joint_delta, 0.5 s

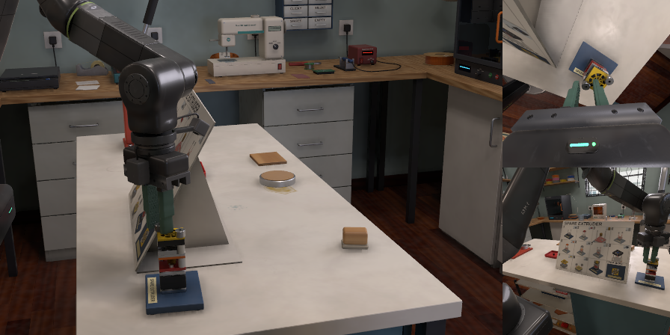R joints 36 49 66 0 65 107, 503 -408 124, 0 0 -100, 60 -80 0, 25. Torso joints 444. Base. Camera 504 -1413 519, 14 95 -29, 99 -15 -2

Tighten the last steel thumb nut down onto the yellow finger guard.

R502423510501568264540 B500500500
